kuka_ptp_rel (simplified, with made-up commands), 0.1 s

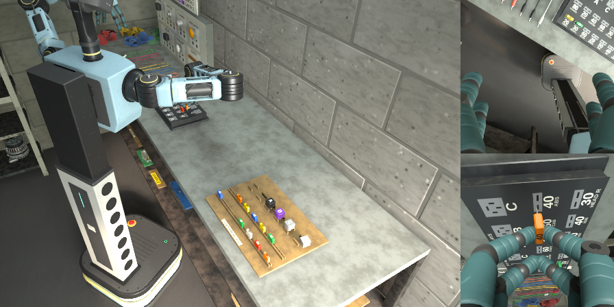R joints 93 57 -105 123 85 -52 -82, 429 -97 958, 17 41 -89, -85 52 8, 1, tips 18 -7 130, 19 11 131, -19 5 130, -19 -4 130. L joints 153 53 -122 98 -52 107 -49, 402 271 1261, 0 0 -100, 0 -100 0, 112, tips 19 66 131, 19 -66 131, -19 -66 131, -19 66 131. Torso joints 732. Base. Camera -733 -1023 1828, 67 39 -63, 51 -86 1

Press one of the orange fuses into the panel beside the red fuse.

R: PTP_REL {A1 -0.07, A2 -0.04, A3 0.00, A4 -0.05, A5 -0.05, A6 0.03, A7 0.01}
R: GRIP(0.0)
